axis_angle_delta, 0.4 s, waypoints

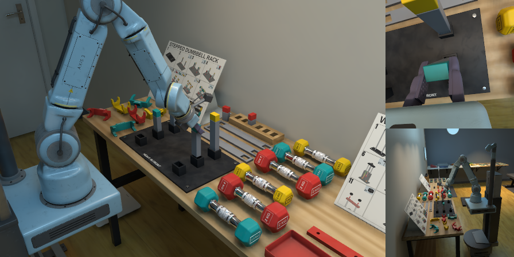R 492 -105 153, 58 0 -81, -1 -100 0, 29. Base. Camera -183 -962 745, 53 70 -47, 79 -61 -2

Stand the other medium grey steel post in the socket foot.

position: 0.2 -0.2 -0.7; rotation: -0.26 -0.97 0.00 0.5; gripper: 0.0
